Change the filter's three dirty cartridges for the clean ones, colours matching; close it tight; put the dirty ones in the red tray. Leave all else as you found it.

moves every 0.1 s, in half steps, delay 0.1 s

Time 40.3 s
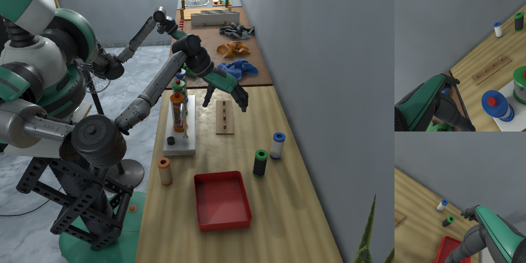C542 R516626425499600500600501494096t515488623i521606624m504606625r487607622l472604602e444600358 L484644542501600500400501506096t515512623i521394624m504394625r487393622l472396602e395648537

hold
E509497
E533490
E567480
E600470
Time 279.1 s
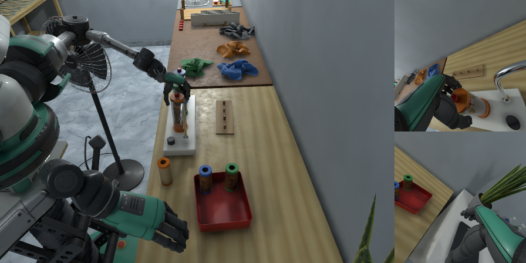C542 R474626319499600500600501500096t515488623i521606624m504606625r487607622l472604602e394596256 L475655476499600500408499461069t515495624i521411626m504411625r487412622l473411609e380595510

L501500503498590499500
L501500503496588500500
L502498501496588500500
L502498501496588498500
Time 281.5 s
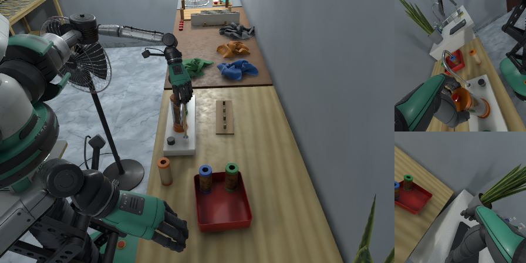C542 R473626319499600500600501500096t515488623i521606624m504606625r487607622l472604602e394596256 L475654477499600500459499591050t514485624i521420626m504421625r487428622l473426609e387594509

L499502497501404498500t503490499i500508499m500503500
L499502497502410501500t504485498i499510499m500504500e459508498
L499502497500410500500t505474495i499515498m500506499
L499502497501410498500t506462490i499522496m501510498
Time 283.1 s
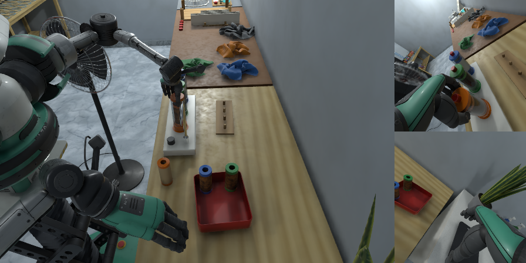C542 R473626319499600500600501500096t515488623i521606624m504606625r487607622l472604602e394596256 L475654476500600499529499404051t514487624i520420625m504421625r487428622l473426609e414592499

L502500501500482500500t500501500i500499500m500499500r500499500l500499500
Lt501502500i500499500m500499500r500498500l500498500
Lt501502500i500498500m500498500r500497500l500497500
Lt501502500i500498500m500497500r500496500l500496500
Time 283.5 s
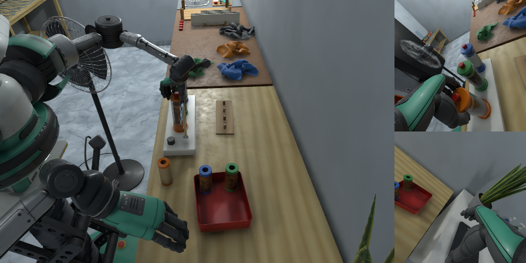C542 R473626319499600500600501500096t515488623i521606624m504606625r487607622l472604602e394596256 L475654476500600499550500414055t514489624i521418625m503419625r487426622l472424609e417593497

Lt501508500i500493500m500493500r500489500l500489500
Lt501507500r500486500l500487500
L500500500500506500500t500505500i500496500
L500500500500542500500t500501500
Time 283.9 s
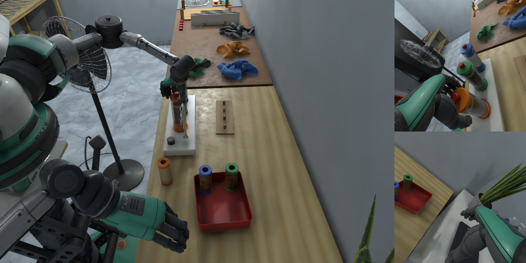C542 R474626319499600500600501500096t515488623i521606624m504606625r487607622l472604602e394596256 L475654476500600500550500413068t515495624i521412625m503413625r487414622l472411609e418593497

L500500500500584500500t500499500e458490526
L497498501500608500500
L498498499500612500500
L498500499498612499500
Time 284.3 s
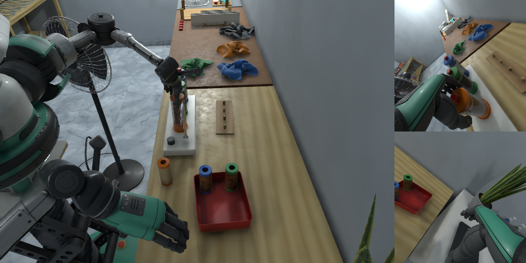C542 R474626319499600500600501500096t515488623i521606624m504606625r487607622l472604602e394596256 L475654476500600500491500400068t515495624i521411625m503412625r487411622l472410609e410592502

L500500500497614501500
L500500500497614501500
L498500499498612499500
L498498499499608497500
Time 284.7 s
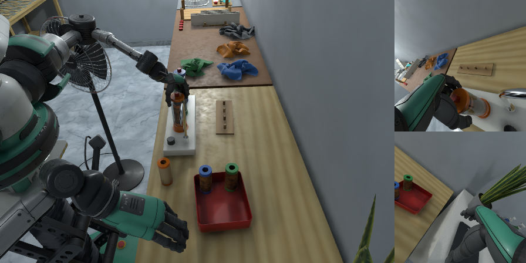C542 R474626319499600500600501500096t515488623i521606624m504606625r487607622l472604602e394596256 L475655476499600500421499439068t515495624i521411625m503412625r487411622l472410609e389594509

L499498502498602499500
L501500503497596501500e454508498
L501500503496590500500
L501500503496588498500
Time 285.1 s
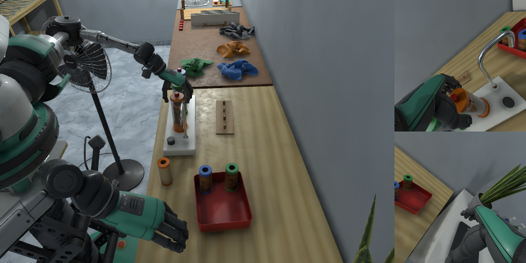C542 R473626319499600500600501500096t515488623i521606624m504606625r487607622l472604602e394596256 L475655476499600501400498508068t515495624i521411625m503412625r487411622l472410609e374595510

L501498503496586498500
L502498501498586499500
L502498501497592501500
L502498501497604501500
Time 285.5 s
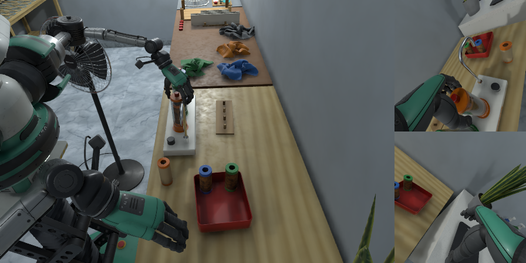C542 R473626319499600500600501500096t515488623i521606624m504606625r487607622l472604602e394596256 L475655477499600501431499572068t515495624i521411625m503412625r487411622l472410609e379595510

L502498501497612501500t500494500i500505500m501505500r500504500l500504500e589486490
L502500501498614499500
L502498501500614500500t500494500m500505500r500504500l500504500e603482472
L498502499499614502500t500495500i500505500m500505500r500505500l500505500
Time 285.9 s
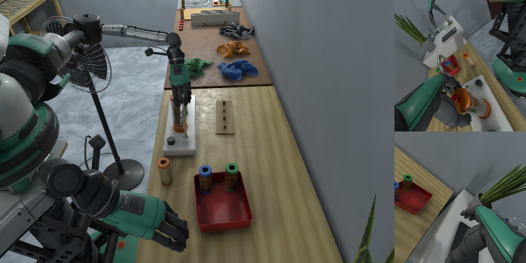C542 R474626319499600500600501500096t515488623i521606624m504606625r487607622l472604602e394595256 L475654477501600500495500600059t515490624i521416625m504416625r487414622l473414609e394593508

L502496501499594502500i500505500r500505500l500504500
L501498498501550503500t500488499i500506499m500503499r500506500l500505500
Lt502472495i500512498m500505498l500502500
L497500501502502501500t502465492i500516498m500507498
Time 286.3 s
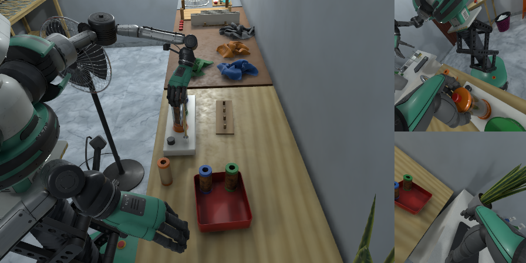C542 R474626319499600500600501500096t515488623i521606624m504606625r487607622l472604602e394596256 L475654476500600499546501589052t516487624i521419625m504420625r487420622l473419609e410592502

Lt504453483i500524495m500511497
Lt506445476i499531493m500514497
L496500498502478501500t506449478i499530493
L496500498503436499500t506450479i499532492m501517496r500505500l500505500
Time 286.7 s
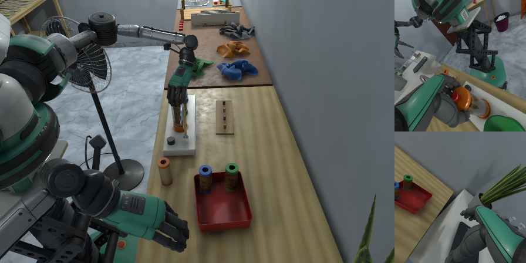C542 R474626319499600500600501500096t515488623i521606624m504606625r487607622l472604602e394596256 L476654477500600500545500589049t515484624i521419625m504420625r487421622l473420609e410592502

L495500496503402499500t505456484i500527495m501516497
L495500496501386498500t504464489i500523496m501512498
L497502496500384500500t504471493i499518498m500509499
L497502496500384500500t504479496i499513499m500507499
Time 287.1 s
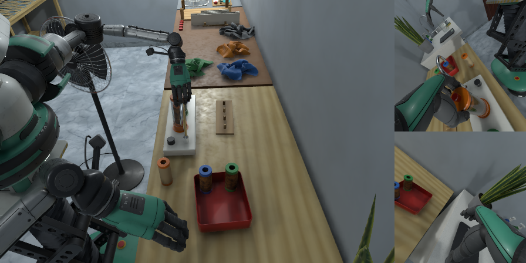C542 R473626319499600500600501500096t515488623i521606624m504606625r487607622l472604602e394596256 L475654477500600500468500595049t513484624i522419625m504421625r487426622l472424609e390594509

L498502495501390498500t504486498i499509499m500505499
L500502496501400498500t503490499i499507500m500504500
L499502497502406501500t504488499i499508500
Re499500502 L499502497502410501500t505480497i500511499m500506499e467508499
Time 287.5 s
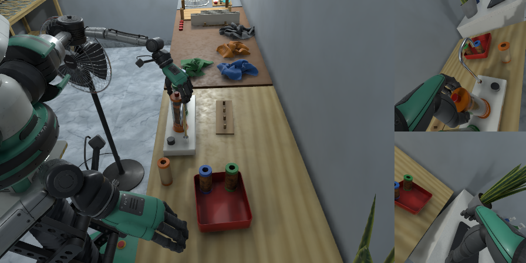C542 R473626319499600500600501500096t515488623i521606624m504606625r487607622l472604602e394596256 L475654477499600500412499548051t514487624i521419626m504421625r487426622l472424609e375595510

L499504497501410498500t505469493i500517497m501509498
L500502496501410498500t506457487i500524495m501512497
L500502496500406500500t506458487i499523495
L502502496501400498500t507460488r500501500l500501500
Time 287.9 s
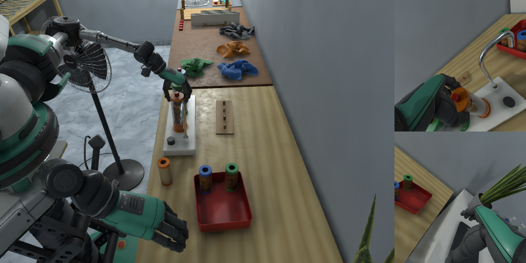C542 R473626319499600500600501500096t515488623i521606624m504606625r487607622l472604602e394596256 L475654477499600500400499494049t513485624i521420625m504421625r487426622l472424609e373596510

L502502496503394499500t507463490i499521496
L504502497503388499500t506468492i499518497m500510498
L504502497503386499500t505473494i499516498m500509499e617484479
L503500499503384499500t505477495i499514498m500507499
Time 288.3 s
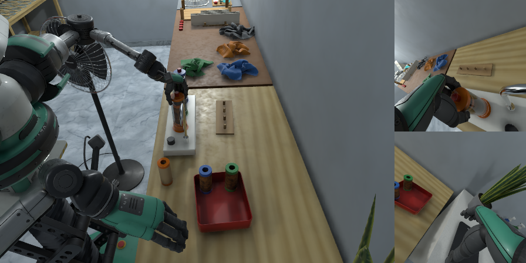C542 R473626319499600500600501500096t515488623i521606624m504606625r487607622l472604602e394596256 L475654477500600499433499426049t514485624i521419625m504421625r487427622l472425609e387594510

L504500500503384499500t505479497i500513499
L504502500503384499500t504480497i500512499
L504500502503386499500t503478496i500514498e584498456
L504502502503390499500t503481497i500512499m501506499
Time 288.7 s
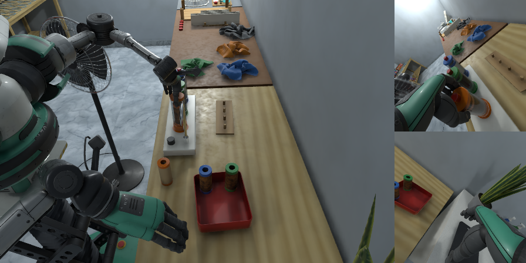C542 R473626319499600500600501500096t515488623i521606624m504606625r487607622l472604602e394596256 L475654476500600500510500400050t515485625i521419626m503421625r487427622l472425609e409592502

L504502502503426499500t501493500i500505500m500502500
L502502501500468500500t501501500i500499500m500499500
L502502501500492500500t501501500i500499500m500499500r500498500l500498500
Lt501502500i500498500m500498500r500497500l500497500
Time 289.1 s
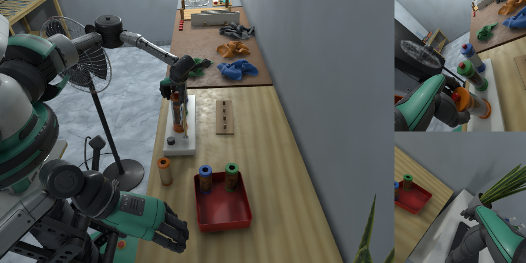C542 R474626319499600500600501500096t515488623i521606624m504606625r487607622l472604602e394596256 L475654476500600499551500414053t514487625i521418626m503420626r487427622l472425609e418593497

Lt501502500i500498500m500498500r500496500l500496500
Lt501506500i500495500m500495500r500494500l500494500
Lt500509500i500492500m500492500r500486500l500487500
Lt500506500i500495500m501494500
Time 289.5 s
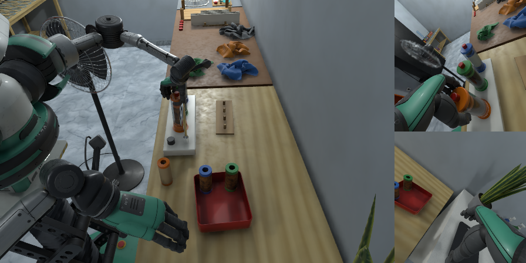C542 R474626319499600500600501500096t515488623i521606624m504606625r487607622l472604602e394596256 L475655476500600500551500414064t515493625i521412626m503414626r487419622l472416610e418593497

L499498502500516500500i500499500
L499498502500558500500r500498499
L500500500498596499500
L498500499498612499500e427494540
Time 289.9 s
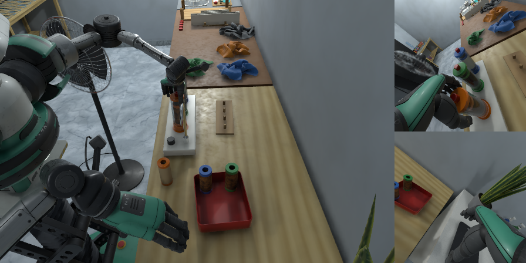C542 R474626319499600500600501500096t515488623i521606624m504606625r487607622l472604602e394596256 L475655476500600500515500401069t515495625i521411626m504411626r487411621l473411609e412592501

L498498499500612500500t500499500
L498500499500612500500
L500500500498614499500
L500500500497614501500
